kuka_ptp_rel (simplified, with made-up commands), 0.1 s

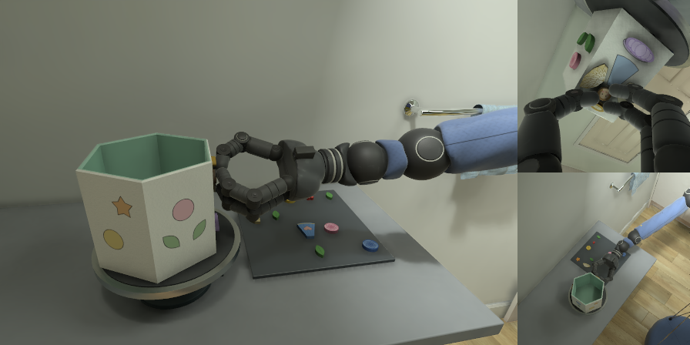R joints 42 54 -74 105 2 24 -66, 743 -50 205, 33 94 0, -82 28 -50, 9, tips 0 -18 159, 15 17 161, -15 10 160. Torso joints 822. Camera 346 129 408, 76 -50 -42, -54 -84 2

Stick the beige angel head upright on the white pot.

PTP_REL {A1 0.07, A2 -0.06, A3 -0.03, A4 -0.01, A5 -0.01, A6 -0.07, A7 0.03}
GRIP(0.0)
